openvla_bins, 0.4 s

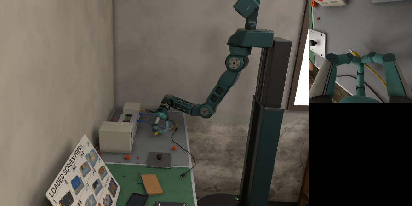R 15 184 1802, -24 95 -19, 33 26 91, 2, tips 0 -6 134, 9 5 137, -9 5 137. Base. Camera 791, 3 -95 -33

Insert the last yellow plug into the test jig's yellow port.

127 126 128 128 133 130 0 128 128 128 128 128 128 128 128 128 128 128 128
